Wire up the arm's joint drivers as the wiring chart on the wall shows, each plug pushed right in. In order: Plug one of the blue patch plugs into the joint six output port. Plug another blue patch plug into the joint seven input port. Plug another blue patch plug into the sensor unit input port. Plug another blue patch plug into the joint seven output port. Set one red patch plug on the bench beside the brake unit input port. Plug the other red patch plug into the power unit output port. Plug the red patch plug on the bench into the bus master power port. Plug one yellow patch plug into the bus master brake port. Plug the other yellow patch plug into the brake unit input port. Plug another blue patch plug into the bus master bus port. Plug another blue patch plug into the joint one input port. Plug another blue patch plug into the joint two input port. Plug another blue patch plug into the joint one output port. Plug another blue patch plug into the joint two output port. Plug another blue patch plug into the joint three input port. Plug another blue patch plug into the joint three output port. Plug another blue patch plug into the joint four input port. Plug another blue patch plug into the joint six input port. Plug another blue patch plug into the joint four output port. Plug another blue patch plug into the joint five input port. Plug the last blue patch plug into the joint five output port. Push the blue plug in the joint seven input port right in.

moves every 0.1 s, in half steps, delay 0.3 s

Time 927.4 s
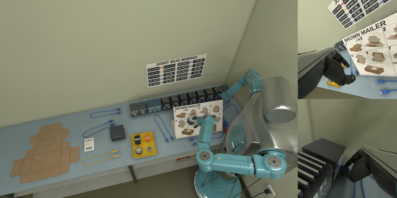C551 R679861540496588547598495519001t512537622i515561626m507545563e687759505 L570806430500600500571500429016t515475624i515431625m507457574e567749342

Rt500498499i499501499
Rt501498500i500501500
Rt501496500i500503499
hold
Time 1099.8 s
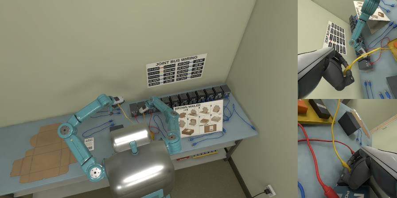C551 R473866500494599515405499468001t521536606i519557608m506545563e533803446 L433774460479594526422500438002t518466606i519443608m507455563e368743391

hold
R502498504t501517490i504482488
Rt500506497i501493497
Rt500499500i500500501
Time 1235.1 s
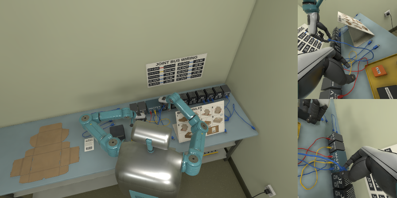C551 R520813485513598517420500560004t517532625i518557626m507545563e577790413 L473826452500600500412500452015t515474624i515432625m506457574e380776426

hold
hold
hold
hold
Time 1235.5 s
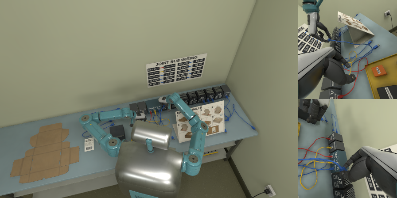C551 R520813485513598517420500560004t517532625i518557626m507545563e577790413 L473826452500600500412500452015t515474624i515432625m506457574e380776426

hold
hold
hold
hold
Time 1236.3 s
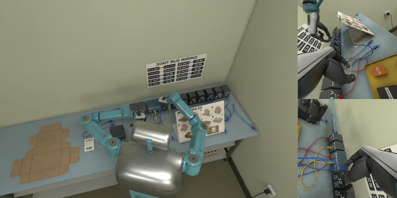C551 R520813485513598517420500560004t517532625i518557626m507545563e577790413 L473826452500600500412500452015t515474624i515432625m506457574e380776426

hold
hold
hold
hold
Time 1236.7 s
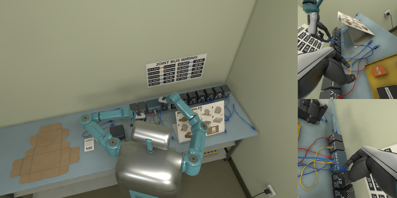C551 R520813485513598517420500560004t517532625i518557626m507545563e577790413 L473826452500600500412500452015t515474624i515432625m506457574e380776426

hold
hold
hold
hold
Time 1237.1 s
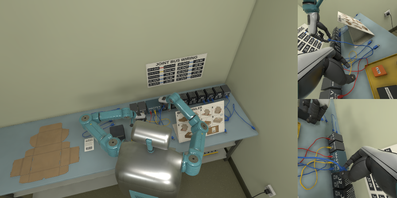C551 R520813485513598517420500560004t517532625i518557626m507545563e577790413 L473826452500600500412500452015t515474624i515432625m506457574e380776426

hold
hold
hold
hold
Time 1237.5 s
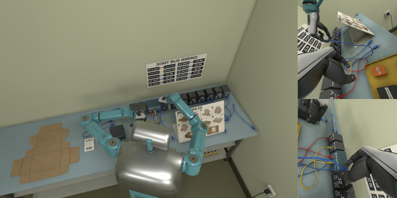C551 R520813485513598517420500560004t517532625i518557626m507545563e577790413 L473826452500600500412500452015t515474624i515432625m506457574e380776426

Rt504520493i501482493
R500498500
R506488499502506497500
R512474496505512496500
R525454496509524491500
R536434494512534486500
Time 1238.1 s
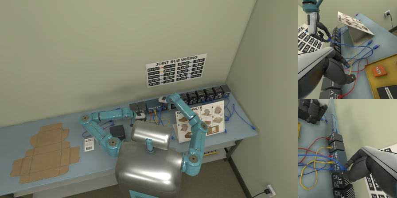C551 R520813485513598517420500560003t519533624i516558626m507545563e577790413 L473826452500600500412500452015t515474624i515432625m506457574e380776426

R542424493514540483500
R542424493514540483500t500519493
R533440494510532485500
R522460496507522490500
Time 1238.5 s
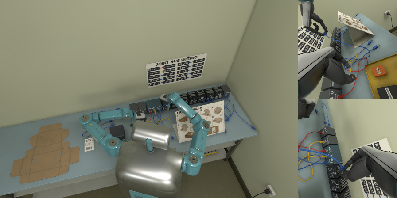C551 R527801484524595521434500575003t520533624i516558626m507545563e580785413 L473826452500600500412500452015t515474624i515432625m506457574e380776426

R510480497502512494500
R503494500
Rt499519493
hold
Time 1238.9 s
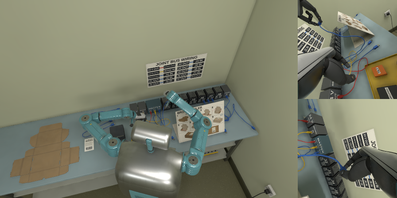C551 R533790482537590521451500587003t519533624i516558626m507545563e581777414 L473826452500600500412500452015t515474624i515432625m506457574e380776426

hold
hold
hold
R497500500
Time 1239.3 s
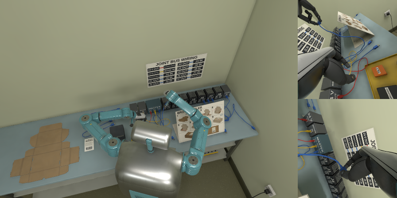C551 R534790482538590520452500588003t518533624i516558626m507545563e580776414 L473826452500600500412500452015t515474624i515432625m506457574e380776426

Rt500518494i504480492
hold
hold
hold
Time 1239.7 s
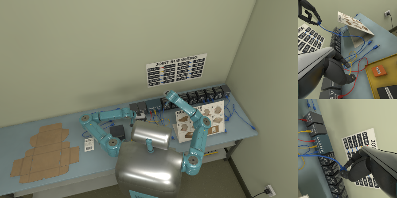C551 R533790483538590520452500588003t518533624i516558626m507545563e580776414 L473826452500600500412500452015t515474624i515432625m506457574e380776426

hold
hold
hold
Rt505518494 B500499503
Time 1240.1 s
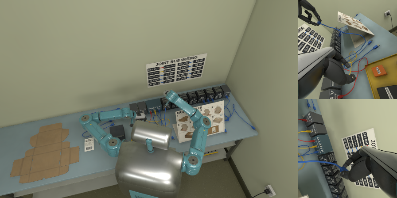C551 R533790483538590520452500588003t514533624i520558626m507545563e580776414 L473826452500600500412500452015t515474624i515432625m506457574e380776426

B502494513
B504487528
B507479543
B509473555
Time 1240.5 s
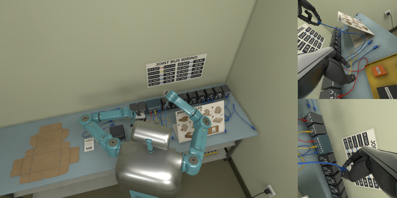C551 R532790483538590521451500587003t515534624i520558626m507545563e580776414 L472826452500600500413500451015t515474624i515432625m506457574e380776426

Rt505519493 B510469563
B511468566
B511469565
B510472559
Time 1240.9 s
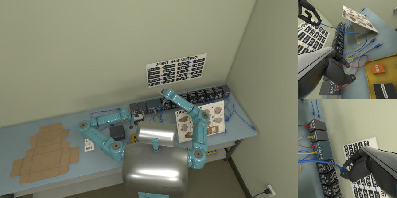C551 R523790489534590526439501579003t515533624i520558626m507545563e580776426 L468826449500600500421500439015t515474624i515432625m506457574e380776412

Rt506519493i500479491 B508476549
L500500500 B505482537
B503490522
Ri497478490 B501496509
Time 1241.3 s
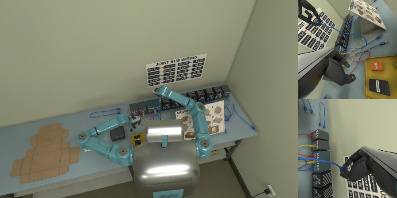C551 R509790494529590532425501566003t515534624i520558626m507545563e576776444 L463826445500600500434500425015t515474624i515432625m506457574e383776391

B499495512
Rt507518494i498479491 B498487527
Rt504519493i503482493 B498478543
B498471555
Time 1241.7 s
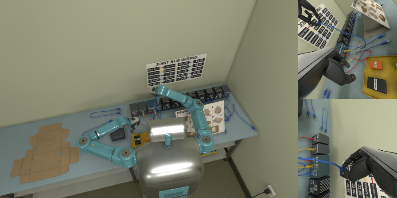C551 R504790495527590534421501561003t517533624i517558626m507545563e574776451 L461826443500600500438500421015t515474624i515432625m506457574e386776383

Rt499520493i501481492 B498467564
B498466567
B498467566
Rt498519494i503482493 B498470560
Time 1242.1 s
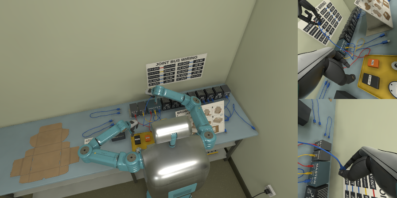C551 R495790492522590537413501549003t522533624i516557626m507545563e571776457 L459826435500600500450500413015t515474624i515432625m506457574e392776367

B498475550
B499481537
B499489521
B499496509
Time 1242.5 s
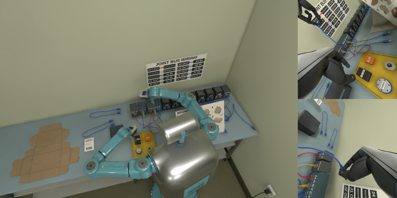C551 R482790487514590541405501531003t521533624i516558626m507545563e563776467 L459825423500600500468500405015t515474624i515432625m506457574e406776343

Rt498519493i504481492 B497495512
B493488527
B489481544
B487475556
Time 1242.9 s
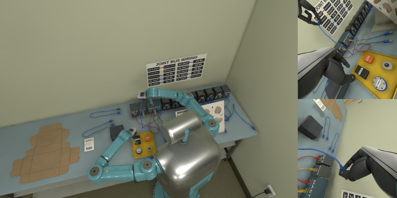C551 R478790485511590541403501525003t520533625i516558626m507545563e560776471 L459826420500600500474500403015t515474624i515432625m506457574e413776335

B486470564
B485469567
B485470565
Rt505518494i499480492 B486473559
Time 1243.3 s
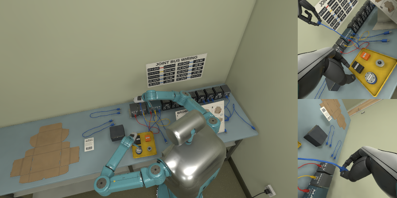C551 R471789474505590543401501511003t515533624i520558626m507545563e555776472 L461825407500600500488500401015t515474624i515432625m506457574e426776320

B489478549
R499502502499500502500 B492484536
Rt506519493 B496491520
hold
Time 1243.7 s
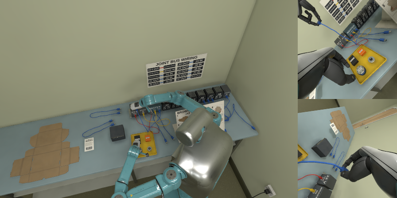C551 R465789459497590543400501492003t515533624i520558626m507545563e547776474 L468825392500600500508500400015t515474624i515432625m506457574e451776298

hold
hold
hold
hold
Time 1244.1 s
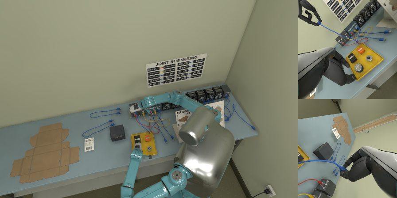C551 R463790455494590542401500487003t517533624i519558626m507545563e544777474 L470826388500600500513500401015t515474624i515432625m506457574e461776292

hold
hold
hold
hold
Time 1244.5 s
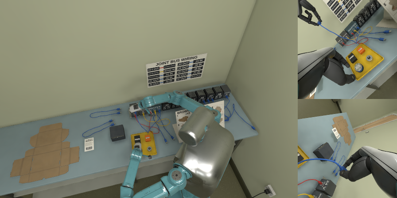C551 R463790455494590542401500487003t518533624i519558626m507545563e544777474 L470826388500600500513500401015t515474624i515432625m506457574e460776292

hold
hold
hold
hold
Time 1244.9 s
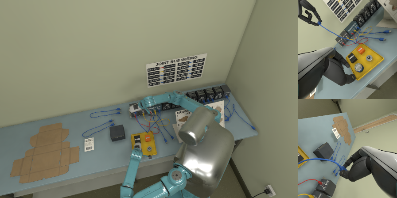C551 R463790455494590542401500487003t518533624i519558626m507545563e544777474 L470826388500600500513500401015t515474624i515432625m506457574e460776292

hold
hold
hold
R510506507
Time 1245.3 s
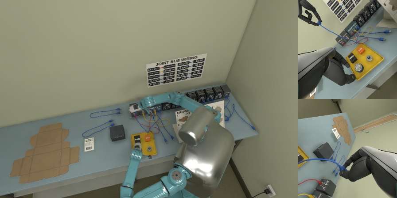C551 R463790455494590542401500487003t518533624i519558626m507545563e544777474 L470826388500600500513500401015t515474624i515432625m506457574e460776292

R523512516497500500500 L499502502
R541522529496498499500 L496504502
R557530538494498498500 L495504504
R571538548494498498500 L495504504
R581544555491498499500 L495506504
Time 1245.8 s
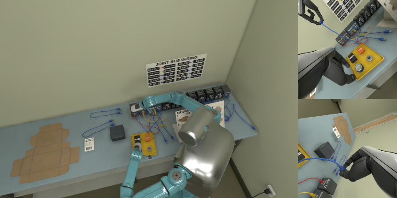C551 R466791458494591541401499486003t518533624i519558626m507545563e546778476 L470826388500600500513500401015t515474624i515432625m506457574e460776292

R586546558491498499500 L493506503
R588548560492498497500 L492506504
R586548558492496497500 L492506504
R586548558490496497500 L495506504
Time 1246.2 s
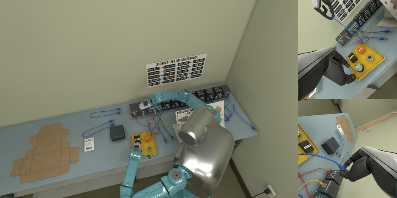C551 R482800468494593536401499485003t518533624i519558626m507545563e561786486 L468827389500600500513500401015t515474624i515432625m506457574e460777293

R586548558490498497500 L495506504
R586548558492498497500e621494509 L494506505
R586548558492498497500 L492506504
R584548557492496497500 L493506503
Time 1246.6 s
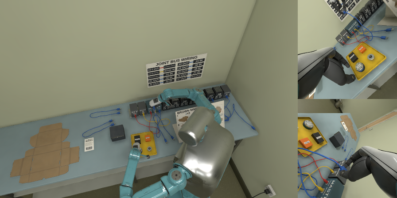C551 R501811481494595530402499482003t518533624i519558626m507545563e586793494 L467828390500600500513500401015t515474624i515432625m506457574e460777294

R580550554492498497500 L493506503
R573552546494498498500 L495504504
R561556538494498498500 L495504504
R551562531 L496504502
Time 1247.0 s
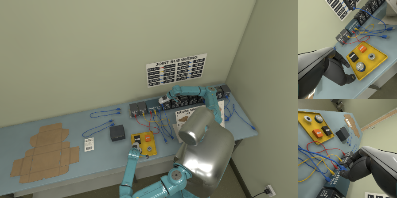C551 R519821493495597525402500480003t518533624i519558626m507545563e612790494 L465829391500600500513500401015t515474624i515432625m506457574e459778294

R540566523
R534568517t503518494i501479491 L497502500
R531570515 L496502502
R530570514i499478490
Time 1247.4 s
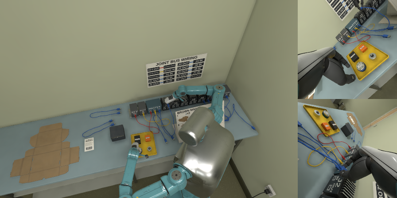C551 R532834501496598521402500479003t518533624i519558626m507545563e627784491 L464830391500600500513500401015t515474624i515432625m506457574e459778295

R525562513t504518494i492478490 L499502502
R522552511t507518494
R517536507i503482493
R512524504
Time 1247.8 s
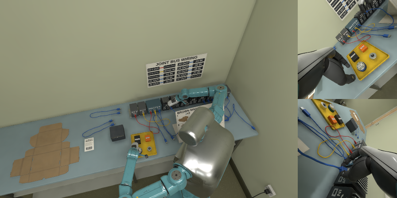C551 R538848504496598521402500479003t516533624i521557626m507545563e631783489 L464831392500600500513500401015t515474624i515432625m506457574e459778295

Rt499520493
hold
hold
hold
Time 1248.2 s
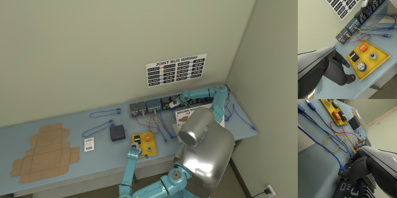C551 R541856505496598521402500479003t523532625i516556626m507545563e632784489 L464831392500600500513500401015t515474624i515432625m506457574e459778295

Rt497519494
R499500502
hold
hold
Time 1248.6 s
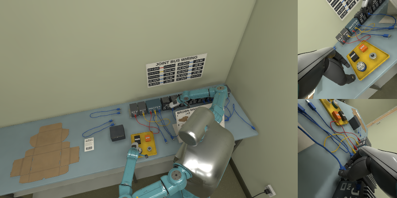C551 R541856505496598521402500479003t522532625i516557626m507545563e632784489 L464831392500600500513500401015t515474624i515432625m506457574e459778295

hold
hold
R503502502500496500500t498519493
R508508503500492500500
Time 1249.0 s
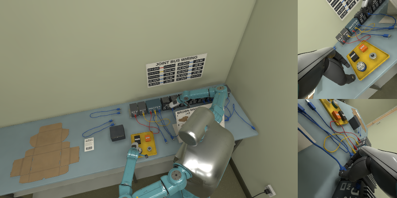C551 R541856505496598521402500479004t520532625i516557626m507545563e632784489 L464831392500600500513500401015t515474624i515432625m506457574e459778295

R515516506502488501500
R519520508502484501500
R517520510502484501500
R515518510502486501500
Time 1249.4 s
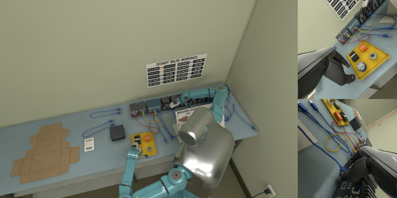C551 R542857506495598521403500475004t518532625i516557626m507545563e632784489 L464831392500600500513500401015t515474624i515432625m506457574e459778295

R510510507500490500500
R504504505
hold
Rt500519493i504481492
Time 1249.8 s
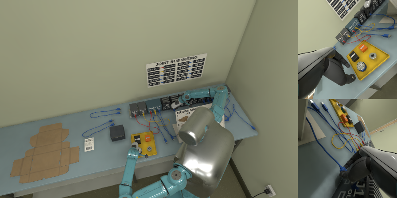C551 R546861508491597522406500465004t517532625i516557626m507545563e633784488 L464831392500600500513500401015t515474624i515432625m506457574e459778295

R500500500
hold
hold
Rt505519494
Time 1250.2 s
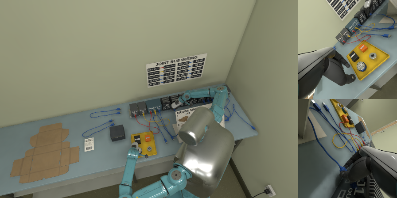C551 R546861508491597521407500464004t516532624i519557626m507545563e633784488 L464831392500600500513500401015t515474624i515432625m506457574e459778295

hold
R502502501t508518494i496481491
hold
Rt509518494
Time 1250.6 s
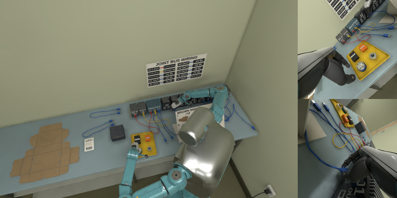C551 R546861508491597521407500464002t512534624i523556626m507545563e633784488 L464831392500600500513500401015t515474624i515432625m506457574e459778295

Ri503482493
hold
hold
Rt500520493
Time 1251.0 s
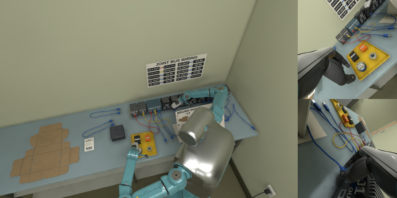C551 R546861508491597521407500464004t518532624i516557626m507545563e633784488 L464831392500600500513500401015t515474624i515432625m506457574e459778295

hold
R500498500502500501500
R499498504500504503500
R500500507499506504500
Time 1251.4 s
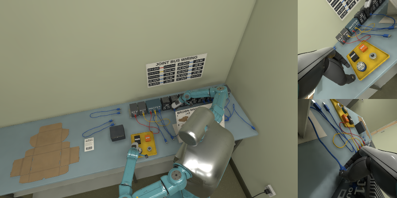C551 R546861508491597521407500464004t519532624i516557626m507545563e633784488 L464831392500600500513500401015t515474624i515432625m506457574e459778295

R499500509t499519493i503481492
R499500509
R500500510
R502500511503500500500
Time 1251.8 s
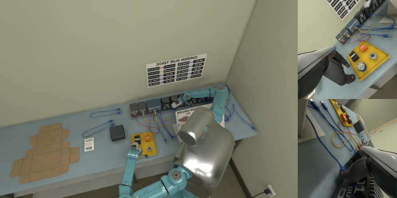C551 R546861509490597522406498466004t519532624i516557626m507545563e633784488 L464831392500600500513500401015t515474624i515432625m506457574e459778295

R502500511 L499500502
Rt498518494
hold
hold
